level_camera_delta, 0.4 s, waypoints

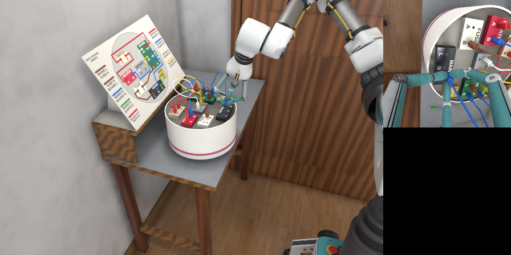R 87 603 917, -22 93 28, -65 -35 68, 6, tips 0 -6 198, 9 6 199, -10 5 199. Base. Camera 1553, -4 61 79, 100 7 0

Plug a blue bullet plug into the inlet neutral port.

R498507505499500497494t499503499i482495493m520497493 B500500500
